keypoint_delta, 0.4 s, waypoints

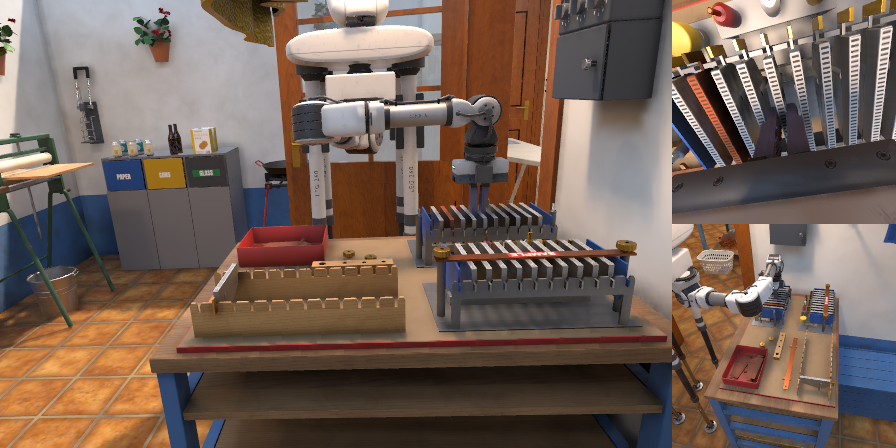R 305 279 967, 0 100 0, 100 0 -4, 8. Base. Camera 391, -1 29 96, 100 5 0

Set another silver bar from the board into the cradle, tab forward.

R500498500485500501515500499 B499500500
